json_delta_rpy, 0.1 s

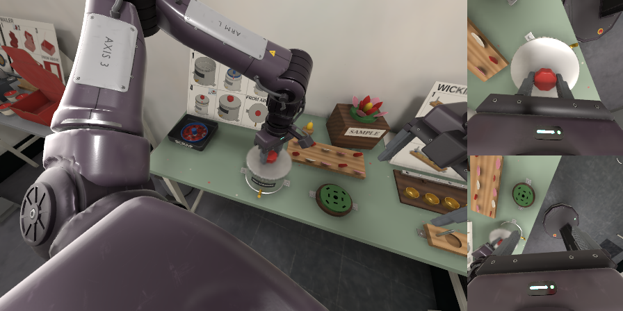R 414 -82 317, -1 0 -100, -64 -77 0, 110. L 454 187 123, -1 0 -100, -96 29 1, 43. Camera 113 50 581, 47 40 -79, 64 -77 0

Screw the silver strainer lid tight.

{"left": {"rotation": {"roll": -0.2, "pitch": -0.2, "yaw": -11.4}, "grip": 0.29}}
